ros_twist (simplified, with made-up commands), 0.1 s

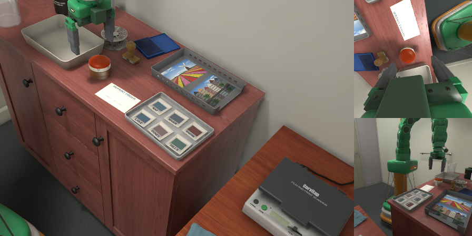R 499 -223 123, -1 1 -100, -95 32 1, 94. Camera -143 -765 694, 65 28 -71, 47 -88 9

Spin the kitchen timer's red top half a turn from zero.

finished: true
